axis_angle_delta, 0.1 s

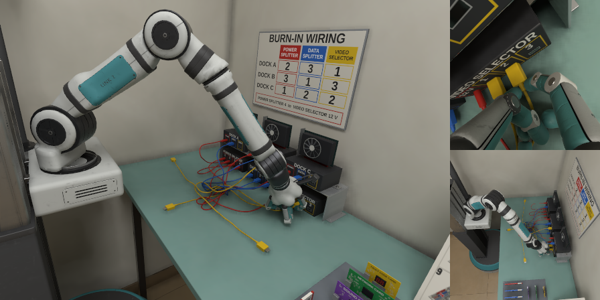R 657 -300 822, 60 4 -80, -80 1 -60, 39, tips 0 28 99, 12 -4 145, 16 22 108, -16 22 108, -11 -4 145. Base. Camera 16 -758 1305, 56 75 -36, 81 -58 6

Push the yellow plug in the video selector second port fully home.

position: 0.2 0.0 0.1; rotation: -0.14 -0.97 0.21 0.2; gripper: 3.8; thumb: 0.0 -0.1 0.0; index: 0.9 -0.4 0.0; middle: 0.0 0.0 0.0; ring: 0.0 0.0 0.0; little: -0.9 -0.5 0.0
base: 0.0 0.0 0.0
